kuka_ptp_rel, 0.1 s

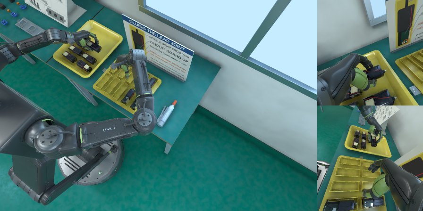R joints 80 44 -80 90 105 -66 -22, 486 -130 926, -22 1 -98, 39 92 -7, 63, tips 15 8 124, 24 86 125, 6 85 125, -10 40 66, -22 39 59. L joints 40 43 -45 109 35 -60 57, 548 149 884, 16 -34 -93, -99 -1 -17, 36, tips 15 -22 124, 23 -73 125, 6 -73 125, -10 -41 58, -21 -41 53. Torso joints 393. Base. Camera 145 -580 1797, 30 20 -93, 55 -84 0

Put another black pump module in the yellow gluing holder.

R: PTP_REL {A1 1.37, A2 -3.41, A3 -0.41, A4 -3.40, A5 -0.36, A6 -0.96, A7 6.00}
R: GRIP(62.8)
L: PTP_REL {A1 -0.58, A2 -0.77, A3 -0.66, A4 2.46, A5 -5.97, A6 -0.61, A7 0.69}
L: GRIP(21.8)
